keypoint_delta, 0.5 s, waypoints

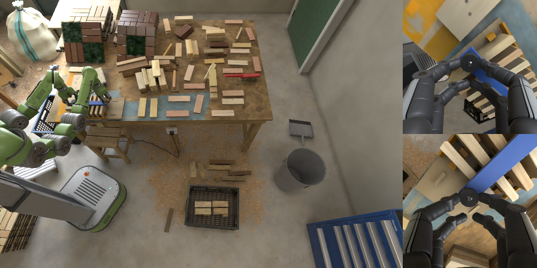R -640 1235 888, 0 100 0, -75 0 66, 24, tips 18 -20 147, 18 20 147, -18 11 145, -18 -13 145. L -843 1236 857, 1 100 0, 65 0 76, 25, tips 18 20 146, 18 -20 147, -18 -7 142, -18 7 143. Base. Camera 2091, 1 89 45, 100 -2 0

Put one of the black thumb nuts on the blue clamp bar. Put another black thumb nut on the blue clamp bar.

R505500481456500501544500498t500503499i498497499m500503501r500497501 L480501494499499457499499544t500495499i500506499m500496502r500504501 B500500500
